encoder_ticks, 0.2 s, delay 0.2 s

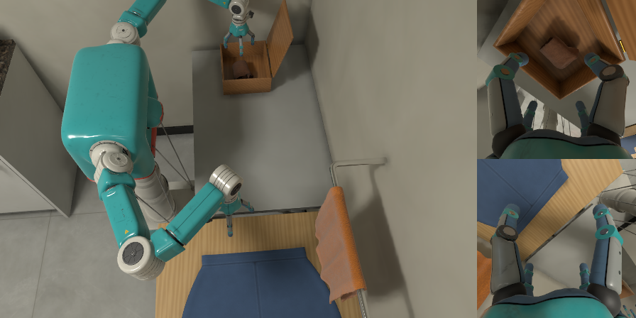R joints 61 90 -42 115 104 -100 -47, 377 -396 323, 0 0 -100, 0 100 0, 126, tips 0 -73 123, 72 0 123, 0 72 123, -72 0 123. L joints 85 80 -95 88 -76 73 26, 482 453 207, 0 0 -100, 100 6 0, 106, tips 0 60 123, 60 0 123, 0 -59 123, -60 0 123. Torso joints 482. Camera 379 -842 1429, 4 50 -87, 100 -8 -1
2746,3069,1567,3358,3231,914,1512,126,0,-73,123,72,0,123,0,72,123,-72,0,123,3019,2954,969,3051,1182,2879,2342,106,0,60,123,60,0,123,0,-59,123,-60,0,123,482

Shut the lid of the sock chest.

2721,3054,1591,3354,3219,904,1515,126,0,-73,123,72,0,123,0,72,123,-72,0,123,2972,2948,1025,3046,1159,2895,2347,106,0,60,123,59,0,123,0,-60,123,-59,0,123,520
